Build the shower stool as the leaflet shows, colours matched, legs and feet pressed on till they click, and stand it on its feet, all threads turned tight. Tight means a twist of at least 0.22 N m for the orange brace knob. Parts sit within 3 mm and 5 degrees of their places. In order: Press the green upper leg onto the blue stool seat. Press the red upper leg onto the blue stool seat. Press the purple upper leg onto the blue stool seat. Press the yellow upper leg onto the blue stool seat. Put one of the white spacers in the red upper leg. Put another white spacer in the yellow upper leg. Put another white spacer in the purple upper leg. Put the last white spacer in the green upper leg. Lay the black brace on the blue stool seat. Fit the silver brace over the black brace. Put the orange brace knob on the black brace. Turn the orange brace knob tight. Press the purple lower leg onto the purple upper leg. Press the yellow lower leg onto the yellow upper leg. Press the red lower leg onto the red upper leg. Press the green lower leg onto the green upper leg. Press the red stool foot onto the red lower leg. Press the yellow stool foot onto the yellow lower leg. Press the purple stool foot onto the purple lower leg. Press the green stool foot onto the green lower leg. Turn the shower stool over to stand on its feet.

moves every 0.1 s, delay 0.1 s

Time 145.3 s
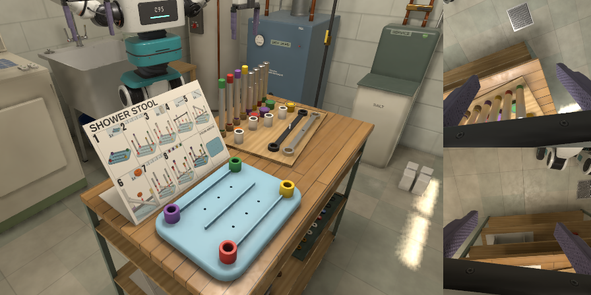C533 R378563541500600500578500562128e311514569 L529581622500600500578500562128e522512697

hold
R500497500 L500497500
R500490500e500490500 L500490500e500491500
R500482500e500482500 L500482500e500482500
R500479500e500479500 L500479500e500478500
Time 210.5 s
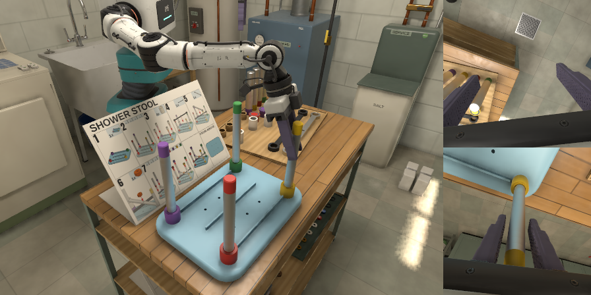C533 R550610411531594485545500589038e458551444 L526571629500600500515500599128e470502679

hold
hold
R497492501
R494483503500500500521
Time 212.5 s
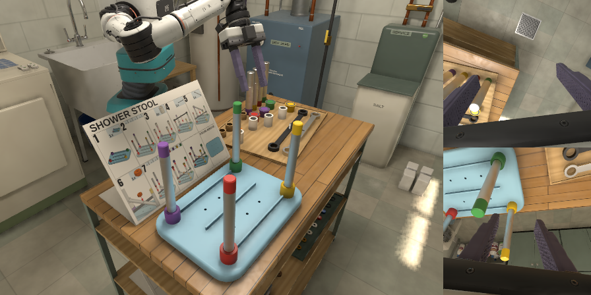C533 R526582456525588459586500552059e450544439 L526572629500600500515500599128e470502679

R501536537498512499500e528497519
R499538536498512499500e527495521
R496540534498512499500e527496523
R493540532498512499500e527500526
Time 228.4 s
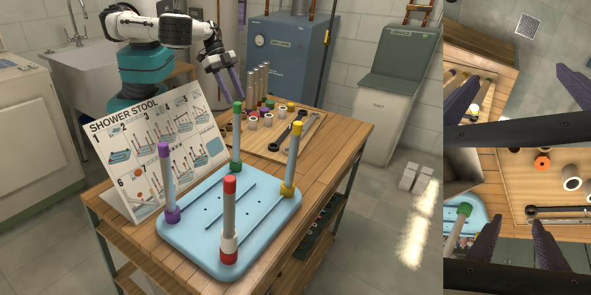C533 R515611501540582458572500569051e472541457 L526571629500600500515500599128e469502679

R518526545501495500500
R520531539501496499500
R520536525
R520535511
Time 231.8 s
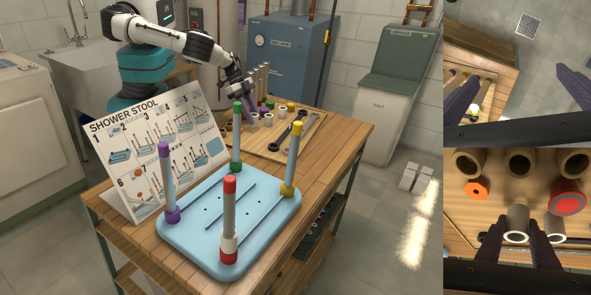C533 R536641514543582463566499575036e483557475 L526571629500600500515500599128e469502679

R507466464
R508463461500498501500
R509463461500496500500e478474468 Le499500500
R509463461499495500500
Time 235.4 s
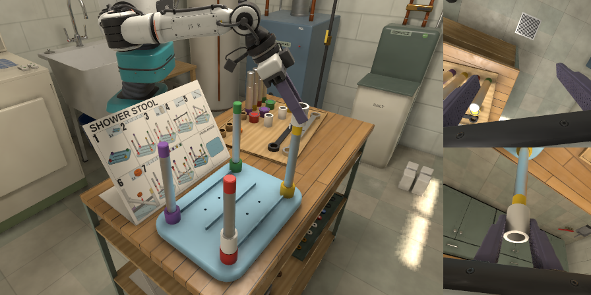C533 R551583411556582489520500598036e441536436 L526572629500600500515500599128e469501679

R500520500
R500525500
R500532500e498507499
R500537500e500509499
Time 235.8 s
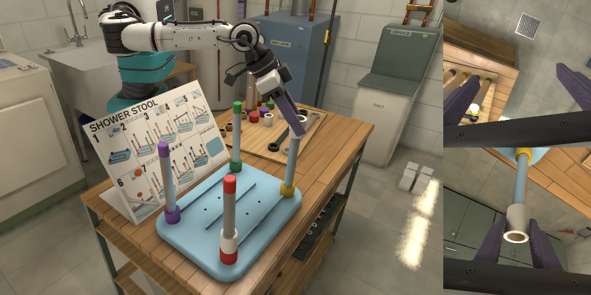C533 R551592411556582489520500598036e441539435 L525572629500600500515500599128e469501679

R500539500e499510500
R500539500
R500539500
R500539500
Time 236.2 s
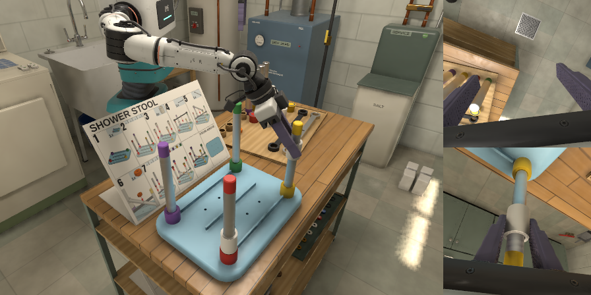C533 R551610411556582489520500598036e441543435 L526572629500600500515500599128e469502679

R500539500
R500536500
R500528500
R500520501
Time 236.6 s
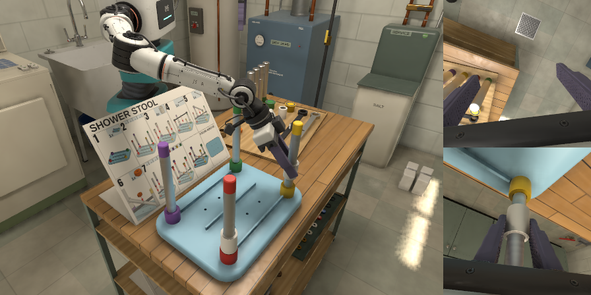C533 R551626411556582489520500598036e443550436 L526572629500600500515500599128e469502679

R500515501
R500513500
R500508500
hold
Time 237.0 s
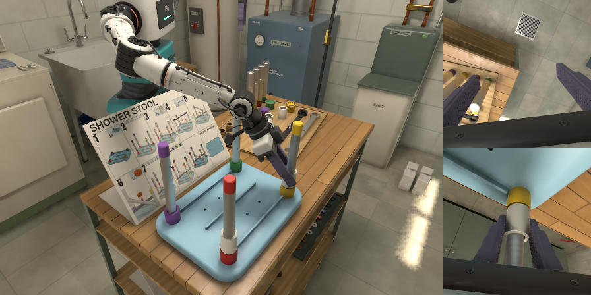C533 R551633411556582489520500598036e445553437 L526572629500600500515500599128e469502679

R500501500
hold
hold
R500501500501500500515
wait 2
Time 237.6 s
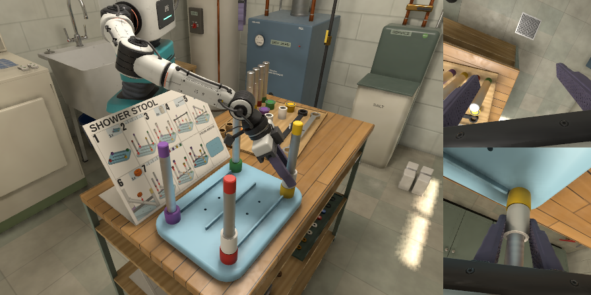C533 R551633411556582489520499598036e445553437 L525572629500600500515500599128e469502679

hold
hold
hold
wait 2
R495493501499500500500e494492496
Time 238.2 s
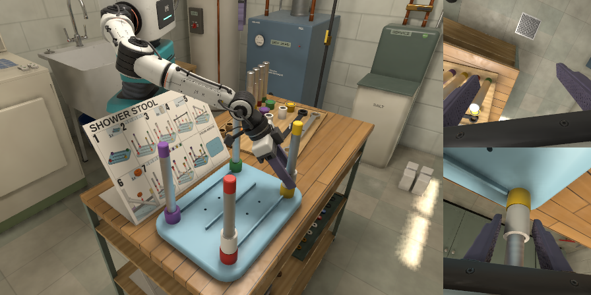C533 R551633411556582490520499598051e445553437 L526572629500600500515500599128e469502679

R490484502e486486493
R482472503
R477464505500499500500
R475458509500496500500
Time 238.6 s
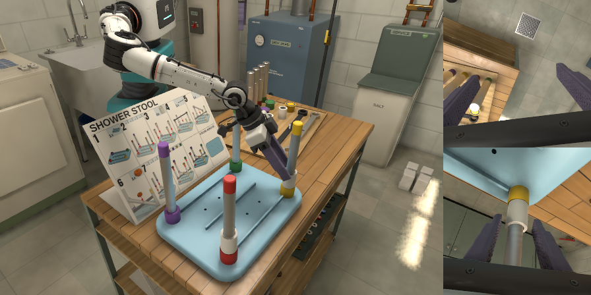C533 R546624412556582489520500598051e439549434 L526571629500600500515500599128e469501679

R479454514500493500500
R488455523501490501500
R497460532501488501500
R503471542500487500500
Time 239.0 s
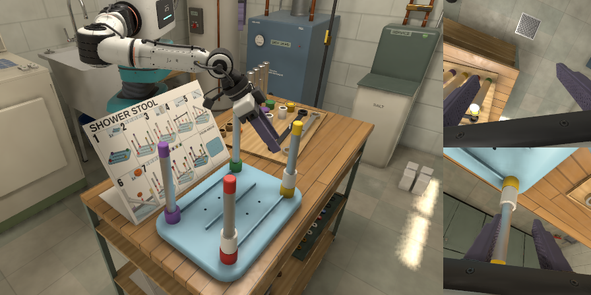C533 R538605420557582495509500600051e426544431 L525571629500600500515500599128e469501679

R505483550500487500500
R502496555501487501500e506495502
R499505556501487500500
R495510556500487500500
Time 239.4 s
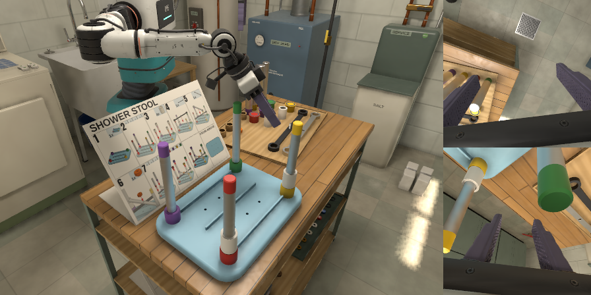C533 R539599442557582506489500599051e426542431 L526572629500600500515500599128e469501679

R492514555500487500500
R493515554501487500500
R493516553501487500500
R494516554500487500500
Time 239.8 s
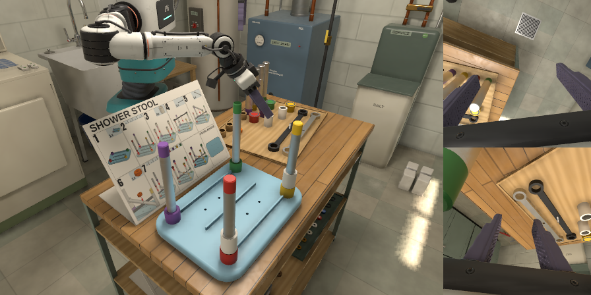C533 R537605466555582517470500596051e428543431 L525571629500600500515500599128e469502679

R495516554500487500500e518501505
R498516554501487500500e524500507
R501517553501487500500e526501508
R504519552500488500500
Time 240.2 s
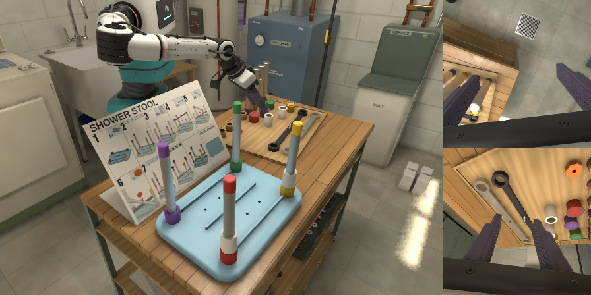C533 R535612490550582527452500588051e436544433 L525571629500600500515500599128e469501679

R507521551500488500500
R511524548501491500500
R514528543501494500500
R516531535e534511523
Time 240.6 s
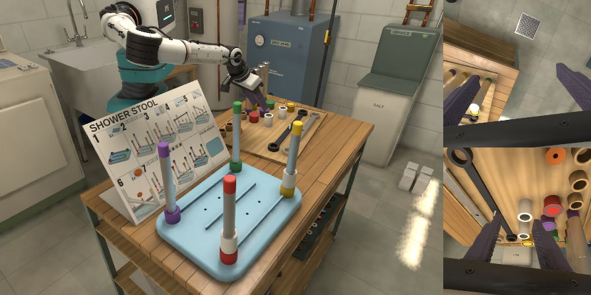C533 R539622511545582535439500580051e451547440 L526572629500600500515500599128e469501679

R517531527e528513522
R514524517500500499500e519512516 Le501502501
R509515508e510510510
R505507502e504505504
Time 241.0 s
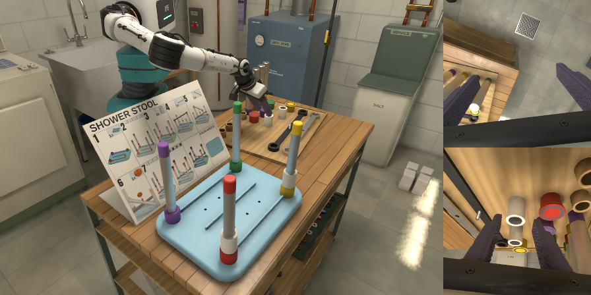C533 R546634522545582536438500578051e464553449 L526572629500600500515500599128e470502679

R501502500500500500500
hold
hold
R503507502
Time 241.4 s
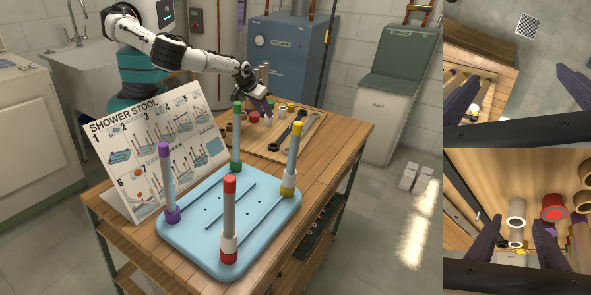C533 R546635522545582536438500578051e465554450 L526572629500600500515500599128e470502679

R507515505
R510520507
R512520508
R510518508
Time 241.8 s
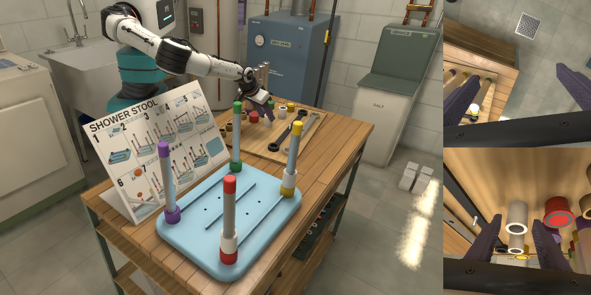C533 R550642525545582536438499578051e467557453 L526572629500600500515500599128e470502679

R508514507
R505508503
hold
hold
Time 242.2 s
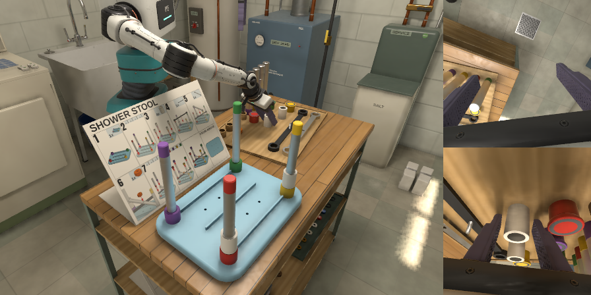C533 R553647527545582536438500578051e471561458 L526572629500600500515500599128e470502679

R500500500499500500460
R500500500499500500460
R500500500500500500460
hold
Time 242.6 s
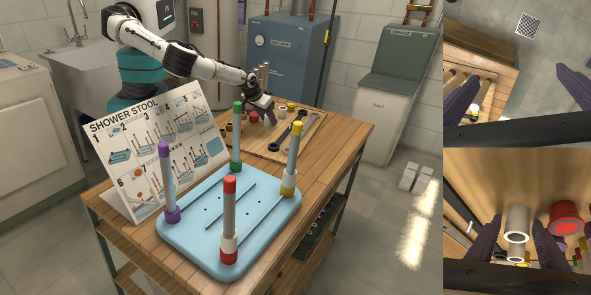C533 R553647527545582535438500578051e471561458 L526572629500600500515500599128e470502679

hold
hold
hold
hold
R500500500500500500461
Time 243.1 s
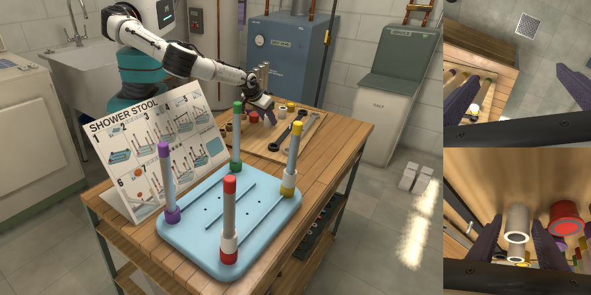C533 R553647527545582536438500578039e471561458 L526572629500600500515500599128e470502679

hold
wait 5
R500492500
R499484497
R495476489
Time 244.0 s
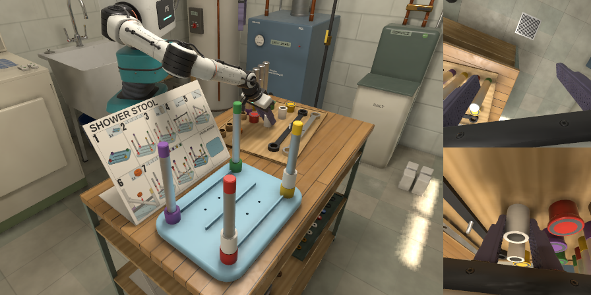C533 R553646527545582536438500578036e470560457 L526572629500600500515500599128e470502679

R489470480500501500500e485480480
R484468470e477477474
R479468465500502501500
R476469463500503501500
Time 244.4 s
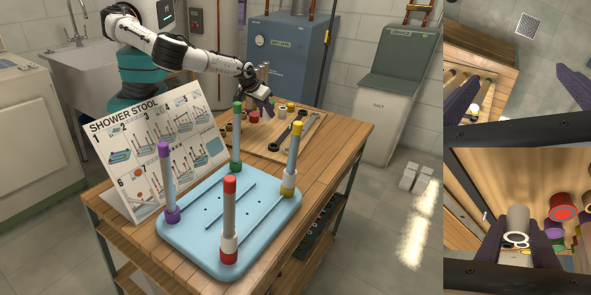C533 R548634518546582535439501579036e464552449 L526572629500600500515500599128e470502679

R475469462500503500500
R473470462500503500500
R471471463500503501500
R470472463500503501500
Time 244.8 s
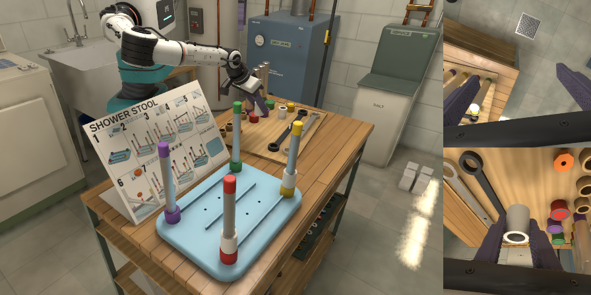C533 R537620502548582532443501582036e446546437 L526572629500600500515500599128e470502679

R470472463500503501500
R469474463500503501500
R469474462500503500500
R469476461500503500500
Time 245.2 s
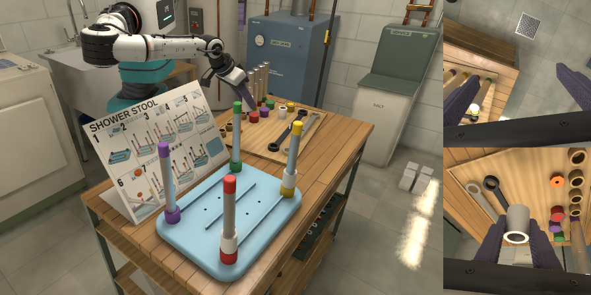C533 R524608486549582530447500585036e425544431 L526572629500600500515500599128e470502679

R469476461500504501500
R469477460500504501500
R470478459500503500500
R471480457500503500500
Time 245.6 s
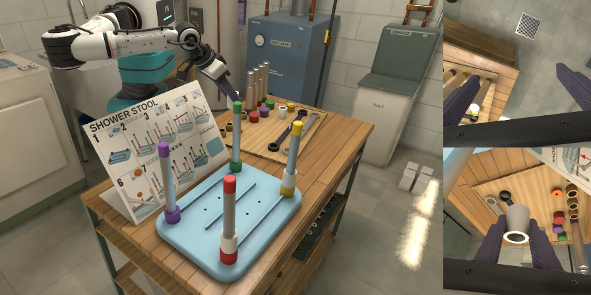C533 R510597469550582527452500588036e404545430 L526572629500600500515500599128e470502679

R472481456500503501500e468508508
R473483455500503501500e473511508
R474484453500504500500
R475485452500504500500
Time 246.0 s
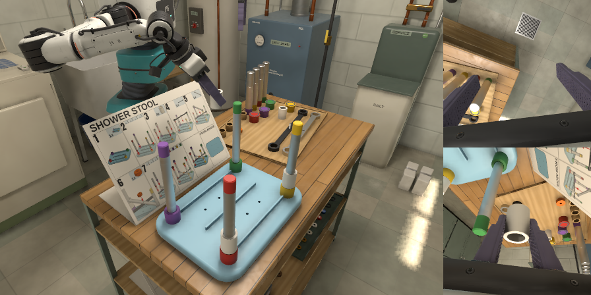C533 R498588450552582525456500590036e389549434 L526571629500600500515500599128e470502679

R475486452500504501500
R477487451500504501500
R478489450500503501500
R478490449499503500500e500501500
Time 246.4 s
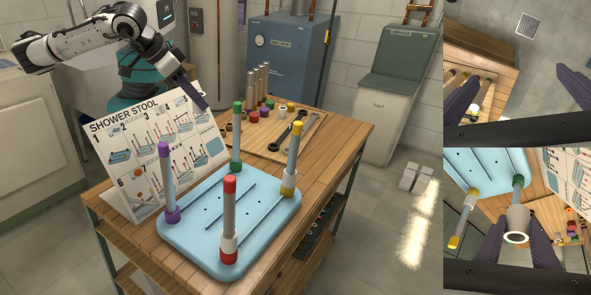C533 R487582429553582522462500592036e383550436 L526572629500600500515500599128e470502679

R479491449499504500500e505502498
R480492449499504500500
R481493449499503500500
R483495452499503501500
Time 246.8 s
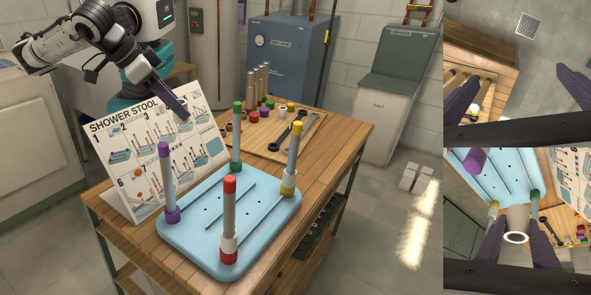C533 R477578407554581520466500594036e384550436 L525571629500600500515500599128e470502679

R486497458
R490501471
R495504484
R499503493
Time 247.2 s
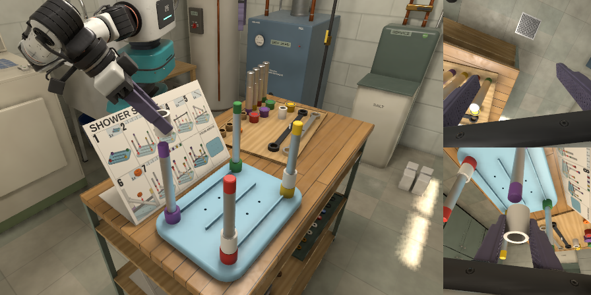C533 R470577390554582519468499595036e391547433 L526572629500600500515500599128e470502679

hold
hold
R500500500
hold
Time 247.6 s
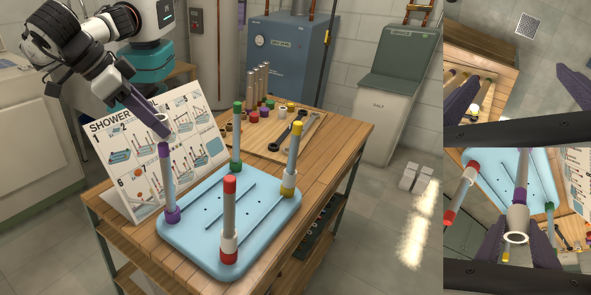C533 R470577388554582518468500595036e391547433 L526572629500600500515500599128e470502679

R500503499
R500506499
R500507500
R500507500
R500508500
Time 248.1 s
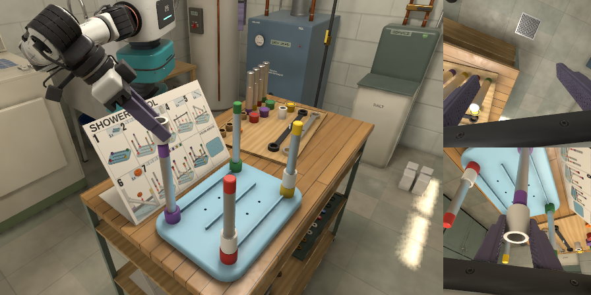C533 R470579388554582518468500595036e391547433 L526572629500600500515500599128e470502679

R500509500
R500512500
R500515500
R500519500
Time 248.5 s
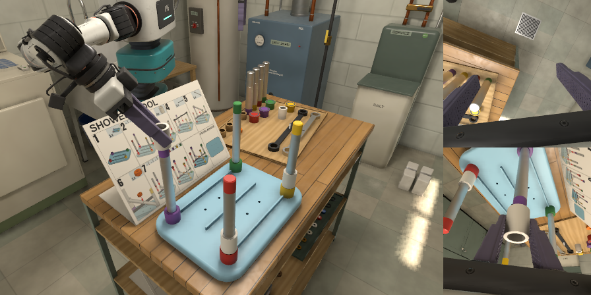C533 R470584388554582518468500595036e390548433 L526572629500600500515500599128e470502679

R500525500
R500532500
R500537500e496507502
R500539500
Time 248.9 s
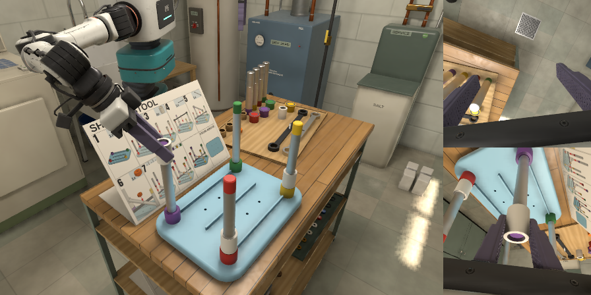C533 R470595388554582518468500595036e388549434 L526572629500600500515500599128e470502679

R500539500
R499539500
R500539500
R500538500
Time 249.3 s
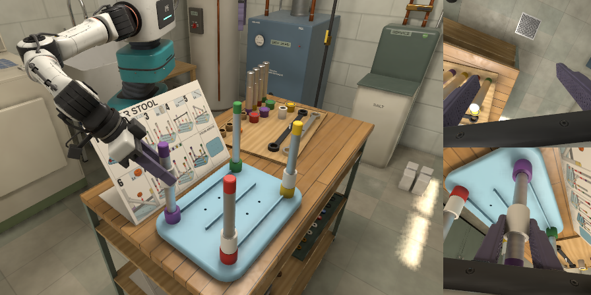C533 R470612388554582518468500595036e387551434 L526572629500600500515500599128e470502679

R500536500
R500528500
R500520499
R500516500
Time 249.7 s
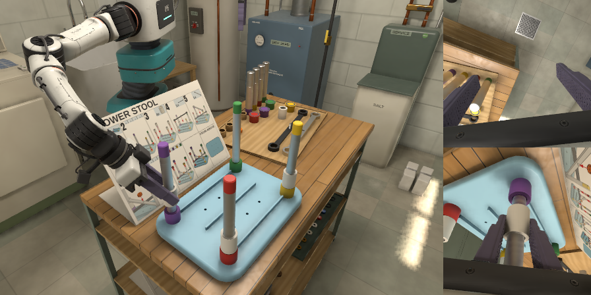C533 R470627388554582518468500595036e390551433 L526572629500600500515500599128e470502679

R500513500
R500507500
R500502500
hold
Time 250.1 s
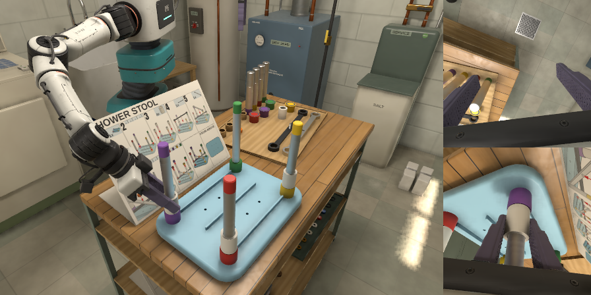C533 R470633388554582518468500595036e393551433 L526572629500600500515500599128e470502679

hold
R500501500501500500515
hold
hold
hold
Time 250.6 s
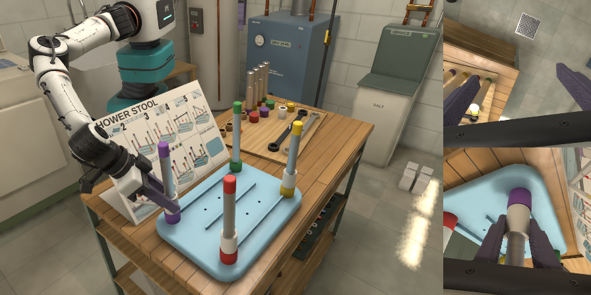C533 R470633388554582518468500595036e393551433 L525572629500600500515500599128e470502679

hold
hold
hold
hold
R495492498
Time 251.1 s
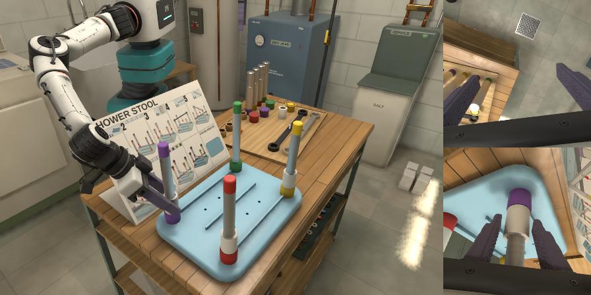C533 R470633388554582518468499595051e393551433 L526572629500600500515500599128e470502679

R490484497500500500508
R482473495
R476464493
R473457495
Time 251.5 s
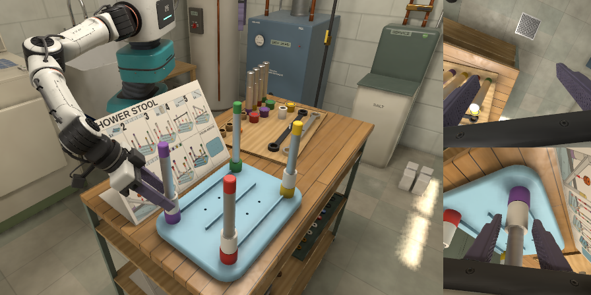C533 R466626386554582518468500595051e389551434 L526572629500600500515500599128e470502679

R473454499
R477452508500499500500
R483453518e477500511
R492458530500498500500e477503513
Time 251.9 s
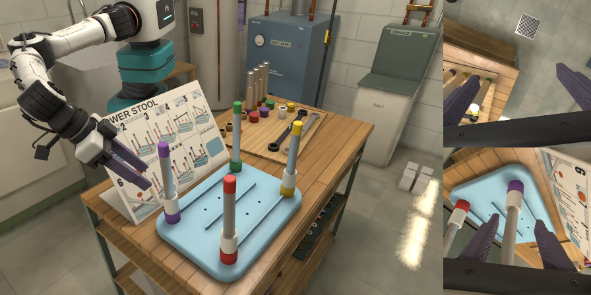C533 R455606386554582518468500595059e378550438 L526572629500600500515500599128e470502679

R502465540e478500513
R511475546501498500500e481498512
R517483550e486502510
R522487551501498500500
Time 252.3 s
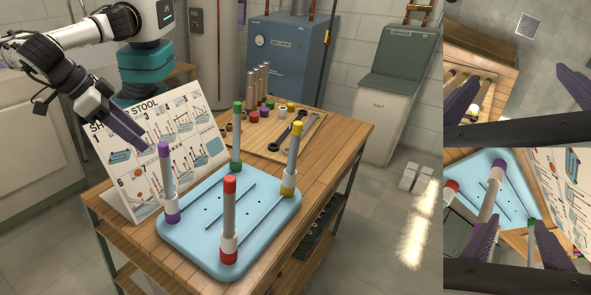C533 R454591402554582518467501594059e368550444 L525572629500600500515500599128e470502679

R524491551501498499500
R527495551502497499500
R529496550
R531496549501498500500
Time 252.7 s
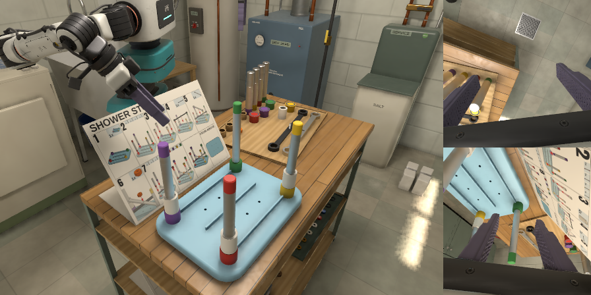C533 R464587423553582519465501594059e365550447 L525572629500600500515500599128e470502679

R532496548501498500500e513498490
R533497547e518498487
R535497545501498499500e523495485
R536498543e529494483
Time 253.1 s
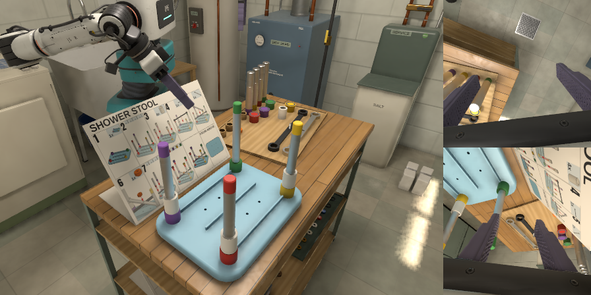C533 R478585444553582521463500593059e371548442 L525572629500600500515500599128e470502679

R536498542501498499500e536494482
R536501542
R537503541500498500500
R537505541
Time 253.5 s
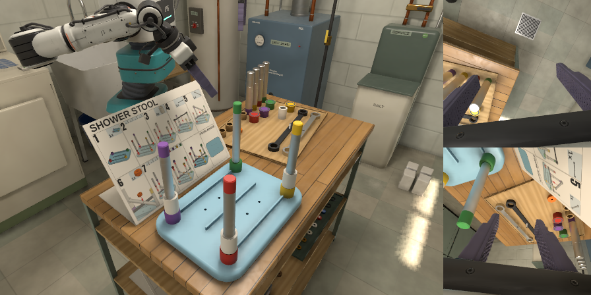C533 R494585463553582523461500592059e386546435 L525572629500600500515500599128e470502679

R537507541500499499500
R535509542500499499500
R534511542501498499500
R534514541e554499504
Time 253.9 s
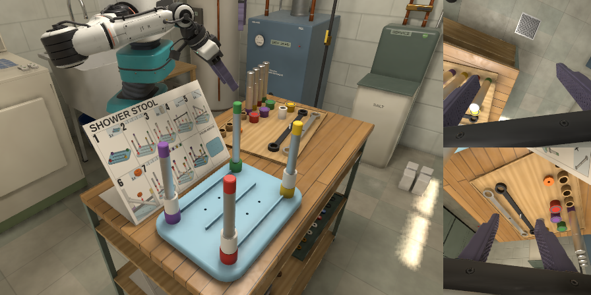C533 R510588481552582523459500591059e410544430 L526571629500600500515500599128e470502679

R533516541500499499500e554499508
R532517541e553500511
R532519540500499500500
R532521539500498500500
